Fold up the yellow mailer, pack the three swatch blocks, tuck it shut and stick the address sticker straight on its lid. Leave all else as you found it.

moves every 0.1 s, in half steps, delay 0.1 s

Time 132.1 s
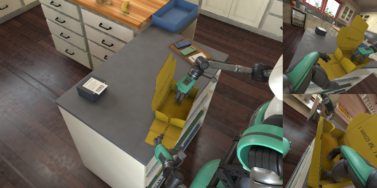C550 R552749448496600505424500435040t515519624i524574625m506574625r490540566l478539560e651718465 L531742375548545575583503445083t515502624i524404626m506404625r490460566l479461559e586717266

L521508449530490480500
Rt506505500i500507502 L519508450530490480500
L519508450530490480500
L519510453528492481500
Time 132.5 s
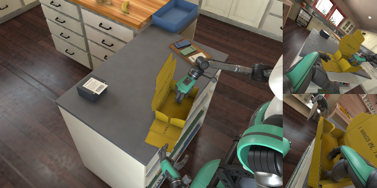C550 R552749448496600505424500435040t515519624i524574625m506574625r490540566l478539560e651718465 L535742363546519587588502453084t515503624i524404626m506404625r490460566l479461559e607721271

Rt504504500 L511508471519494488500
hold
Rt501501501
Rt500499501i501506500
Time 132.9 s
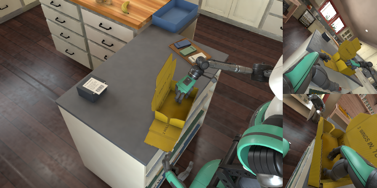C550 R552749448495600504424499435036t519524624i523575626m506574625r490540566l478539560e652719465 L538743356542503591591500458084t515503624i524404626m506404625r490460566l479461559e615722276

Rt499498501
Rt498496501i502504500
Rt497494501i501502500
Rt496493501
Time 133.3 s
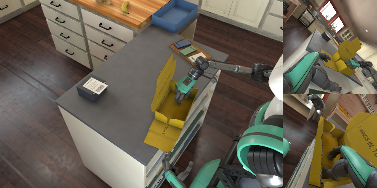C550 R552749448496600505423500436035t519525624i524578626m506574625r490540566l478539560e651718465 L538743357543503590590500457084t515503624i524404626m506404625r490460566l479461559e615722275

Rt496492501i501501501 Le512516526
Rt495491501i501500501 Le523530553
Rt494490501 Le523534563
Rt494490501i502500500 Le520532565
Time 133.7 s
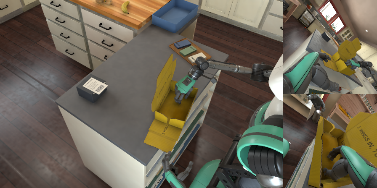C550 R552749448495600504423499436036t518524624i523576626m506574625r490540566l478539560e651718465 L538743356543503590590500457084t515503624i524404626m506404625r490460566l479461559e617725281

Rt493489501 L500502503e516530566
Rt492488501i502500500 L500502503499502498500e510520545
Rt492488500
Rt492487500i501499500
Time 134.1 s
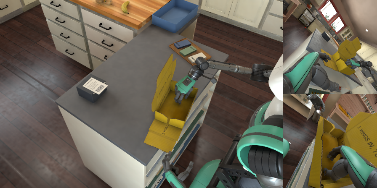C550 R552749447496600504423500436037t517523624i524576625m506574625r490540566l478539560e651719465 L538743356543503590590500457084t515503624i524404626m506404625r490460566l479461559e621731294

Rt492487500
L498500504
Rt496492501
Rt501503501i499499501m500498500
